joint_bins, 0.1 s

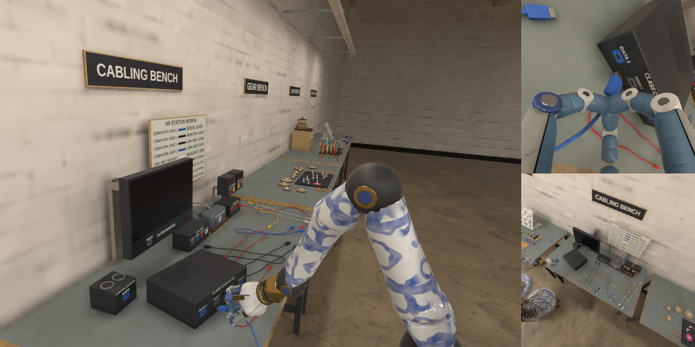R joints -2 20 -21 137 -12 -24 73, 532 -147 99, 71 -22 -67, 10 -91 40, 0, tips 0 -6 133, 4 3 133, -6 6 133. Torso joints 530. Base. Camera 233 584 702, 29 -92 -24, -95 -32 6

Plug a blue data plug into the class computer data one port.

132 139 132 119 125 129 131 50 128 128 128 128 128 128 128 128 128 128 128 128 128
